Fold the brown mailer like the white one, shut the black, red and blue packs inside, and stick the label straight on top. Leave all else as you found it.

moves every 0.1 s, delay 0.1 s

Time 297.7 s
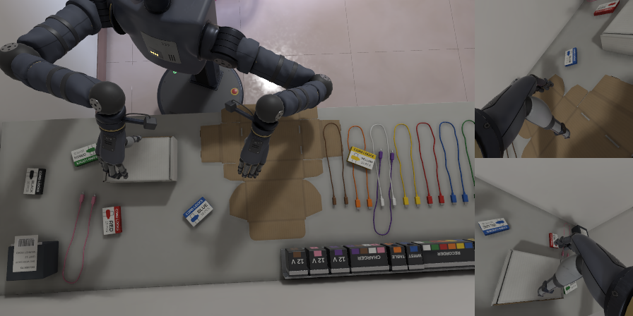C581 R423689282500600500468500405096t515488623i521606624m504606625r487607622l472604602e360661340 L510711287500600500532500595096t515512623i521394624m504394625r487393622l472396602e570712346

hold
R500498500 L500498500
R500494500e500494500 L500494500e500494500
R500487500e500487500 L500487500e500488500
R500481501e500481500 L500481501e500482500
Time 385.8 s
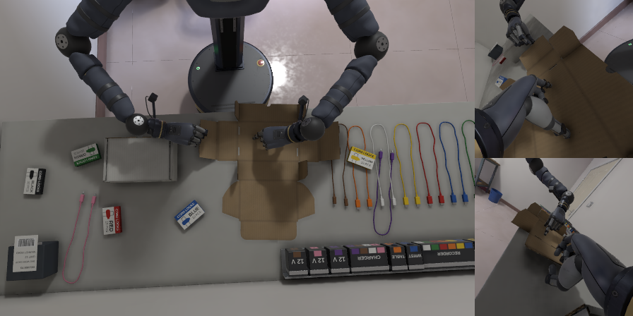C581 R471738310548588495587452490010t517530606i518565608m506543574r490540566l478539559e377691369 L532742309501600499600499500072t515512623i515394624m507457574r490460566l479461559e604686368

R505505499t500499500i500499500m500501500r500500501l501500500e502500497
R501500499t501502499i501496498m500500499r500500499l501500500
Rt500500501i500498501m500500502r500500502l500500501
Rt500503501i500496501r500500501l500500501
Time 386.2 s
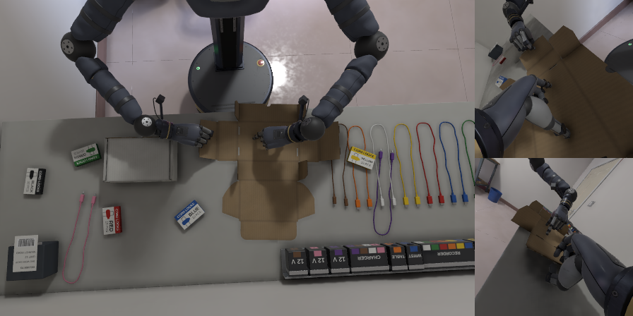C581 R472739310548588495587452490007t518531605i518562607m506544573r490540565l479539559e377691368 L532742309501600499600499500072t515512623i515394624m507457574r490460566l479461559e604686368

Rt500503501i500497501m500500501 Li500501500
Rt500504500i501495500
Ri501495500
Rt500503500i501495500
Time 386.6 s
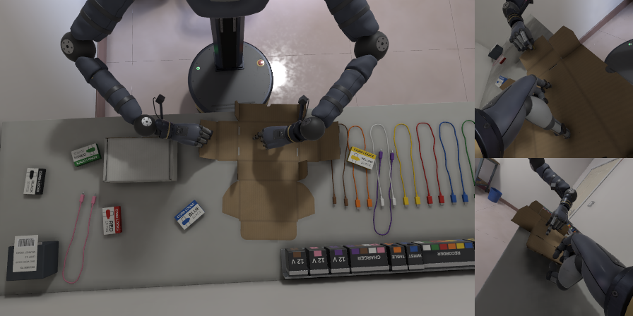C581 R472739310548588495587452490000t518536606i519556608m506544574r490540566l479539560e377691368 L532742309500600499600500500072t515513623i515395624m507457574r490460566l479461559e604686368

Ri500495500
Rt500499499i500499499
Rt500503497i500496497m500500498r500500498l500500498
Rt501507495i502493495m500500497r500500497
R502498499t501508495i502492495m500500497l501500497
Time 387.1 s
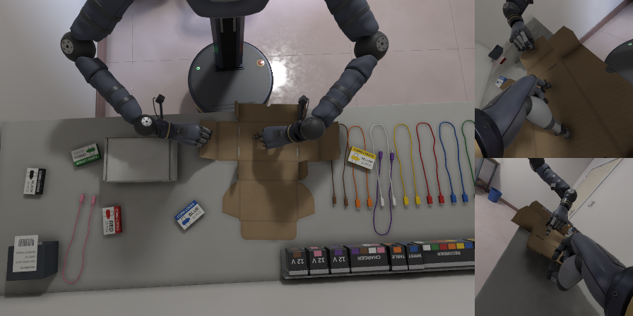C581 R472739310548588495587452490000t518536606i519555607m506544572r490540565l478539558e377691368 L532742309500600499600500500072t515513623i515395624m507457574r490460566l479461559e604686368

R509485499501500505500t501509496i502491496m500500497r500500497l501501497
R518472499501500511500m500500497r500500497
R523467499502500516500m500500497r500500497l501500498
R525470499503500518500t501509496i499495497m500500497r500500497l500500498
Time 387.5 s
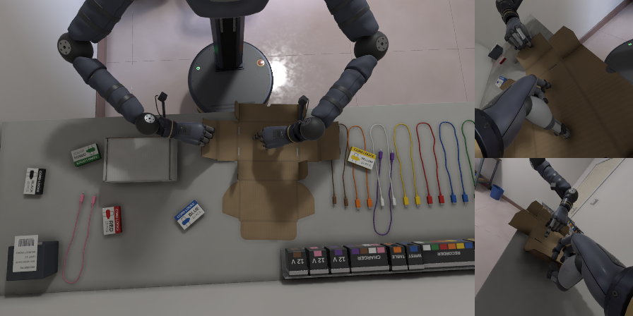C581 R478730310536593496593464490000t518536606i521550607m506545569r490540561l479540555e378683361 L532742309500600499600500500072t515513623i515395624m507457574r490460566l479461559e604686368

R525475499503500519500t501511495i499494497m500500497l500500498 Lt499499500i500499499
R524480499503500519500m500500497r500501497l500500498
R525483498502500519500t502510495i501493496m500500497l500501498
R526485498502500519500m500500497r500501498e536475466 Li500499499
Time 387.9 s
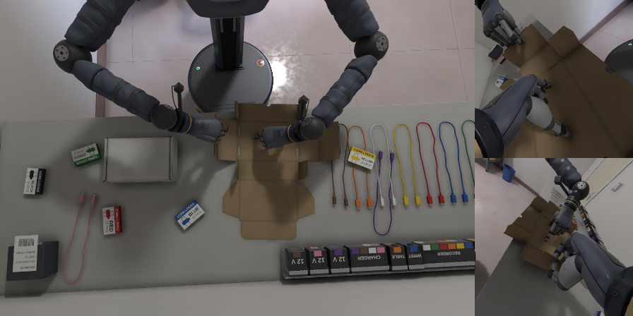C581 R486722310512599499599488490000t517537606i519551608m506545566r490540558l479540553e389672346 L532742309500600499600500500072t515513623i515395624m507457574r490460566l479461559e604686368

R529487498502501519500r500501498 Lt500498500i500499499
R533490498502501519500 Li500498499
R536495498502500519500r499501499l500501499
R538499498503500519500 Li500498499
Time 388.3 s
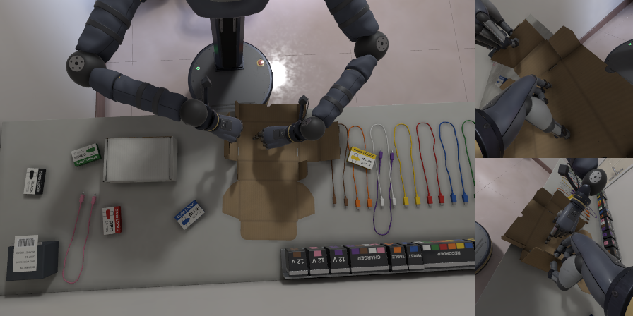C581 R499717310481598502597520489000t517537606i519552608m506545563r490541556l478541552e410663333 L533742309501600499600499500072t515512622i515394623m507457574r490460566l479461559e604686368

R541506498503500519500 Lt500497501i500498499
R538510499502500516500t502507496i501494496r500501500 Lt500496501i500497499
R507503499500499503500t501503499i501497498e511496498 Li500497498
R471494499499499489500t500499500i500499499r500499500e452501508 Lt500495501
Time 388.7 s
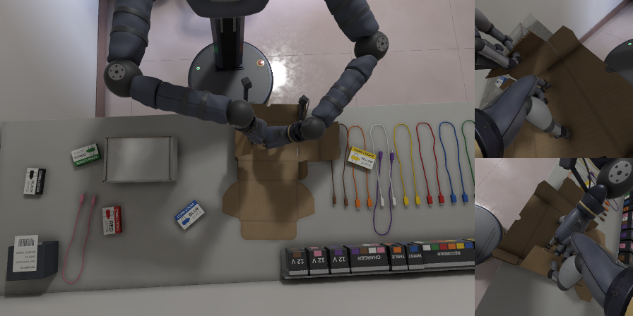C581 R512719310460592504591540490000t516537606i519553609m506545563r490542556l478542551e430660328 L533742309501600499600499500072t515512623i515393623m507457574r490460566l479461559e604686368

R453492499498500481500t500498500i500501499r500499500e427507516 L500509501501500499500t500497500i500499499
R454495499498500479500t500496500i500503499
R460497499498500480500t500495501i499505500
R463497500499500481500t500489501i498514500m500499505r500500502l500500503 Lt500496501
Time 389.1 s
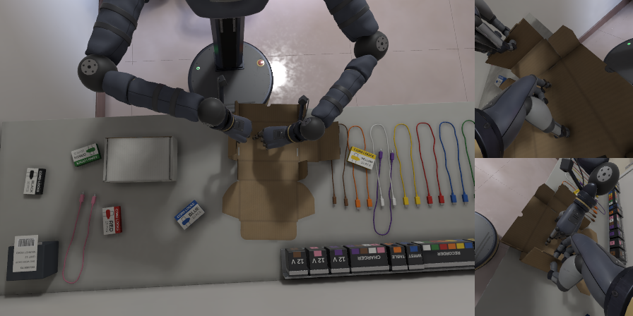C581 R493716309489599500599511489002t517533606i519555608m506545563r490541556l478542551e401664337 L533742309501600499600499500071t515511622i515393623m507457574r490460566l479461559e604686368

R464490500499500481500t500488502i498515500m500500506r500499506l501498505
R468485502497500483500m500500506r500499505l501497505
R491496517492498492500t500498500m500500506l501498504
R517513534487497502500t500501499m500499505r500500502l500500503
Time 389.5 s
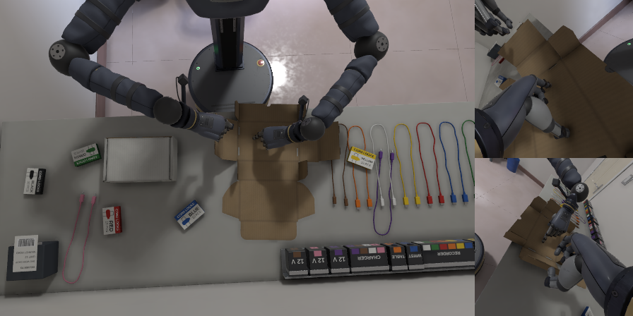C581 R482711311510599496599489489020t517522608i517570608m506544569r490540561l479539556e383668350 L533742309501600499600499500071t515511622i515393623m507457574r490460566l479461559e604686368

R532521543485496507500r500500502l500500502 Lt501496501
R533521544484496507500m500500502r500500502l500500502 L501509500
R530521544483496507500r500500502 Li501497498
R528520541484497506500r500500502
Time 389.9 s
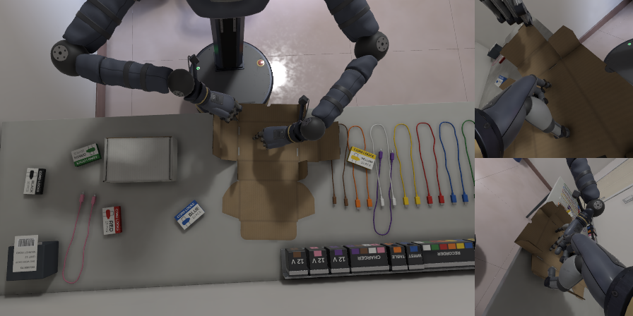C581 R494719328503597474600496497018t517524607i517570608m506543574r490540564l478539559e391673345 L533742309501600499600499500071t515511622i515393623m507457574r490460566l479461559e604686368

R519512524490498503500r500500502
R507504507
hold
hold
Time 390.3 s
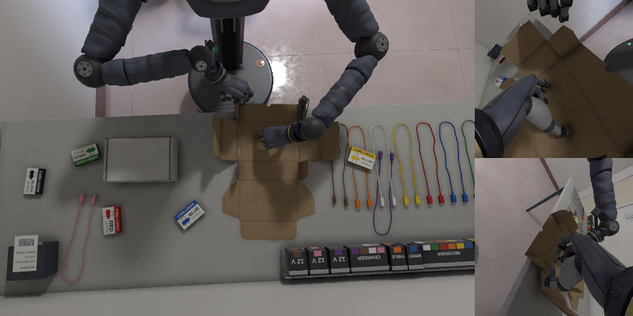C581 R500723337500593463600500500018t517524607i517570608m506544574r490540566l478539559e397678342 L533742309501600499600499500071t516511623i515393623m507457574r490460566l479461559e604686368

hold
hold
R501500497 Li500497498
hold
R501501497
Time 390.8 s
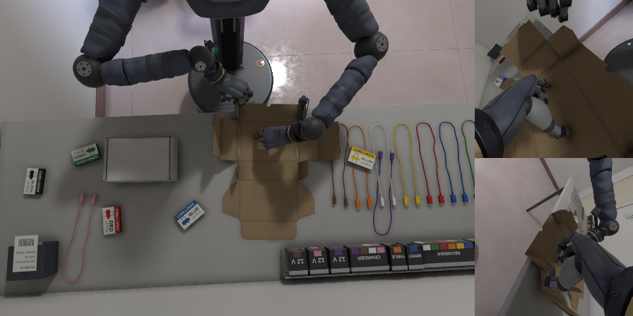C581 R500723337500593463600500500018t517524607i517570608m506544574r490540566l478539559e397678342 L533742309501600499600499500071t516511623i515393623m507457574r490460566l479461559e604686368

R500501498
hold
hold
hold
Lt500496501
hold
Li500497498
hold
hold
Lt500497501
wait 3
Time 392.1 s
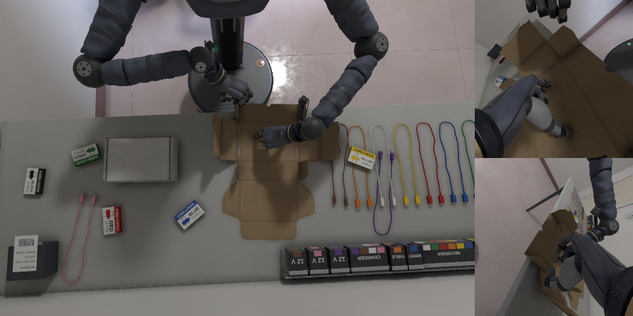C581 R500723337500593463600500500018t517524607i517570608m506544574r490540566l478539559e397678342 L533742309501600499600499500071t515510623i515393623m507457574r490460566l479461559e604686368

hold
hold
hold
hold
hold
hold
hold
Li501496498
hold
hold
Li500496498
hold
hold
hold
hold
hold
hold
hold
Li500497498
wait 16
Li500497498
hold
hold
hold
hold
R500502499t500501500i500499500
R500511499t501505500i501495500
R500522499
R500527498t500501499i500498499 Li501497498
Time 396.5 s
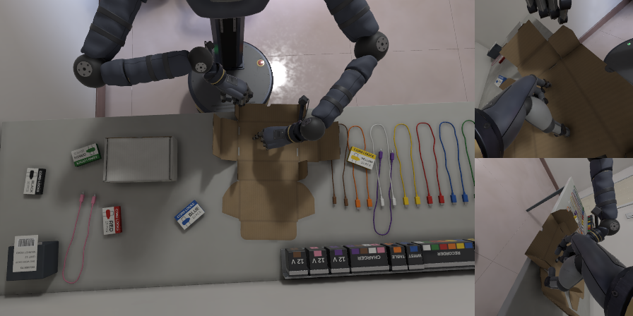C581 R500726337500593463600500500015t517526607i517568608m506544574r490540566l478539559e397681343 L533742309501600499600499500070t515510623i515392623m507457574r490460566l479461559e604686368

R501526499t500507497i501494497m500500498r500500498l501500499e500511505 Li501497498
R500516499t500500499i500499500m499500500r500500501l501500500 Li501498498
R500506499t500504499i501493498m500500498r500500499l501500499
R500501499t500498502i499502502m500500501r500500501l500500501 Lt499498500
